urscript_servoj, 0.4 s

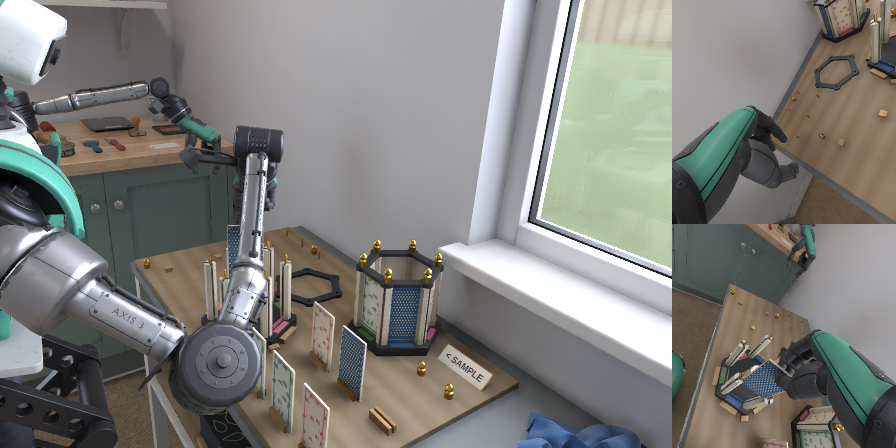R joints 56 33 -33 121 77 -90 -7, 414 -34 258, 1 7 -100, 29 95 7, 0, tips 16 43 123, 21 57 124, 4 56 125, -10 40 66, -21 39 59. L joints 133 94 -117 103 102 -64 -21, 471 423 237, -1 0 -100, -88 48 1, 20, tips 15 -22 124, 15 -72 125, 6 -43 74, -9 -40 66, -22 -39 59. Torso joints 232. Base. Camera 119 -873 637, 46 80 -38, 87 -48 4
servoj([0.9734, 0.5754, -0.5724, 2.1167, 1.3476, -1.5755, -0.1270]) # right
rq_move(255) # right
set_thumb([0.016, 0.043, 0.123]) # right
set_index([0.021, 0.057, 0.124]) # right
set_middle([0.004, 0.056, 0.125]) # right
set_ring([-0.010, 0.040, 0.066]) # right
set_little([-0.021, 0.039, 0.059]) # right
servoj([2.3231, 1.6349, -2.0333, 1.8051, 1.7834, -1.1207, -0.3593]) # left
rq_move(202) # left
set_thumb([0.015, -0.022, 0.124]) # left
set_index([0.015, -0.072, 0.125]) # left
set_middle([0.006, -0.043, 0.074]) # left
set_ring([-0.009, -0.040, 0.066]) # left
set_little([-0.022, -0.039, 0.059]) # left
set_torso([0.232])
set_base([0.000, 0.000, 0.0000])

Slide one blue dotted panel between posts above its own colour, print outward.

servoj([0.7760, 0.6363, -0.5661, 2.1572, 1.2689, -1.4394, -0.2379]) # right
set_thumb([0.017, 0.054, 0.119]) # right
set_index([0.021, 0.052, 0.122]) # right
set_middle([0.005, 0.051, 0.123]) # right
set_little([-0.021, 0.039, 0.060]) # right
servoj([2.3224, 1.6345, -2.0340, 1.8039, 1.7840, -1.1199, -0.3604]) # left
rq_move(203) # left
set_thumb([0.015, -0.023, 0.124]) # left
set_index([0.015, -0.071, 0.125]) # left
set_little([-0.021, -0.039, 0.059]) # left
set_base([0.000, 0.000, 0.0002])
